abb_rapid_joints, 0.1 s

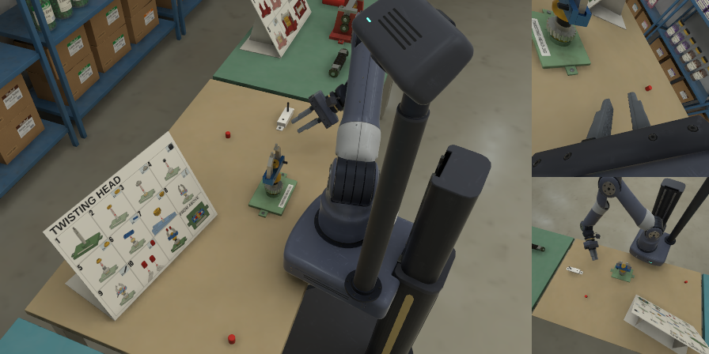R joints 69 52 92 54 76 -25, 359 -283 122, 61 58 -53, 68 -6 73, 26. Torso joints 590. Base. Camera -175 802 1152, 35 -59 -73, -85 -52 0
MoveAbsJ [68.6,52.3,91.9,54.1,75.6,-25.2], vmax, fine, tool0;
g_MoveTo 25.8;
Set_torso [590.1];
Set_base [0.0,0.0,0.0];

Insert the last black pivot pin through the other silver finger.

MoveAbsJ [66.7,54.7,84.0,55.6,71.6,3.5], vmax, fine, tool0;
Set_base [0.0,0.1,0.0];
